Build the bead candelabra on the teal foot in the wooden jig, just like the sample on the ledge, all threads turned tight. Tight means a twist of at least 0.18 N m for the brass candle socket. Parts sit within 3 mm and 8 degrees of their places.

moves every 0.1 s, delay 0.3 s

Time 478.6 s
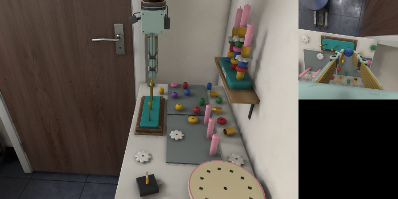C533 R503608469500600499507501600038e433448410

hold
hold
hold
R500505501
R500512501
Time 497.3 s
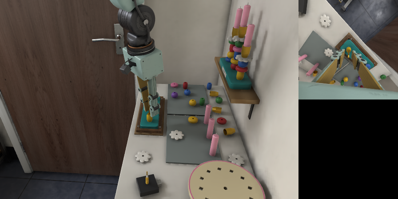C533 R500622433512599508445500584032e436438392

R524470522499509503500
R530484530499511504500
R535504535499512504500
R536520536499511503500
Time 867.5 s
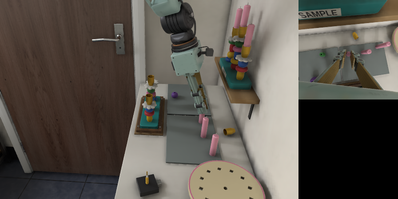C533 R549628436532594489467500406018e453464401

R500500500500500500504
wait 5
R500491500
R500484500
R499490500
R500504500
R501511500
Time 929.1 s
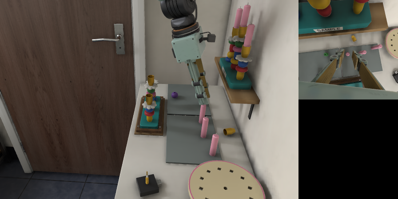C533 R549616436532594489467500406036e449456399

hold
R500515500
R501530500
R501533500
R500522500
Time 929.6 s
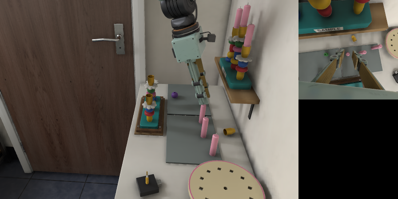C533 R549617436532594489467500406036e449458399

R500509500
R500505500
hold
R500499500501500500478
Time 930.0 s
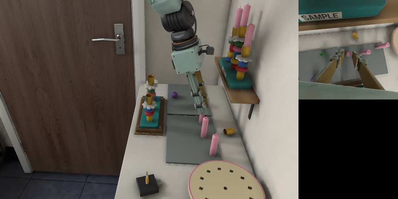C533 R550628436532594488467500406036e453464401

R500500500
hold
hold
hold
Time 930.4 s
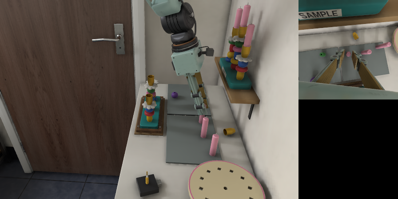C533 R550628436532594489467500406021e453464401

hold
R500500500500500500493
R500499500500500500504
R500491500
R500485500
R499491500
R500504500
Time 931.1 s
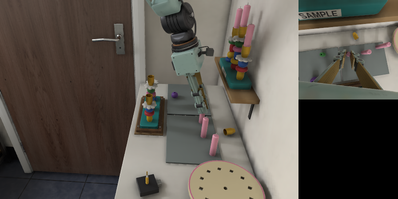C533 R549628436532594489467500406018e452463401

R501511500
R500510500
R500506500
hold
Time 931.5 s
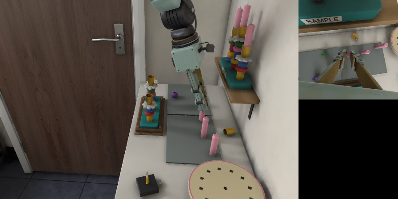C533 R549626436532594489467500406018e452463401

hold
hold
R500500500500501500511
hold
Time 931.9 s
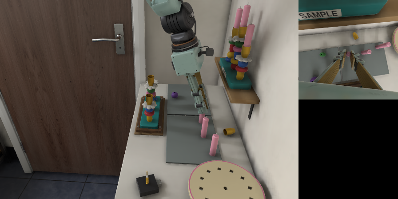C533 R549628436532594489467500406018e453464401

hold
hold
hold
hold
hold
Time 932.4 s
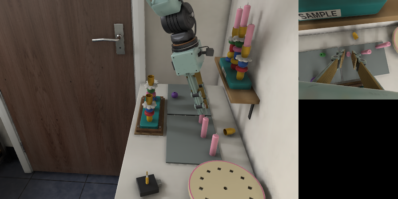C533 R549628436532594489466500406030e453464401

hold
R500483500
R500468500500500500506
R499467500
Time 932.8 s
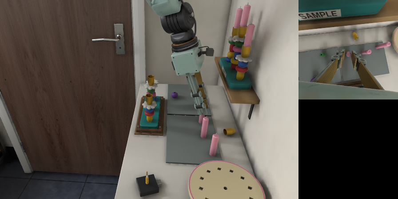C533 R549628436532594489466500406030e453464401

R500481500
R500493500
R500496500
hold
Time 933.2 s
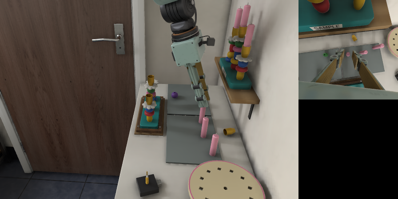C533 R549617436533594489466501406036e449457399

hold
hold
hold
R500516500
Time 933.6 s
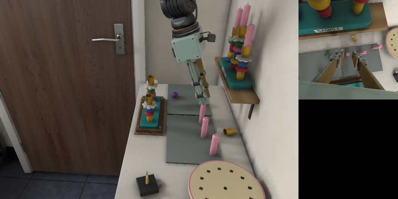C533 R549616436532594489466500406036e449456399

R500530500
R501533500
R500522500
R500510501
hold
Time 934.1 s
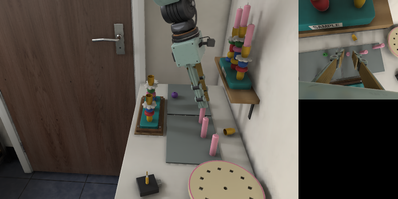C533 R549624436532594488466500406036e452462401

hold
R500499499500499500478
hold
R500500500500500500500
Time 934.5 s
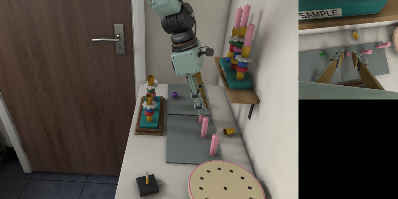C533 R549628436532594489466500406036e453464401

hold
hold
hold
R500500500500500500493
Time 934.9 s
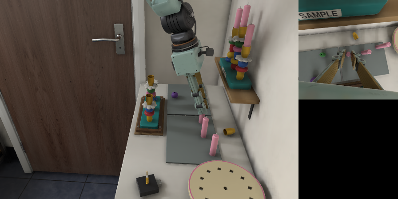C533 R550628436532594489467500406019e453464401

R500500500500500500504
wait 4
R500491500
R500484500
R499490499
R500504500
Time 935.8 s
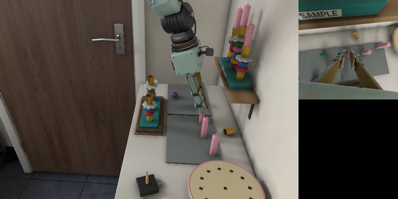C533 R550627436533594489467500406018e452463401

R501512500
R500510500
R500506500
hold
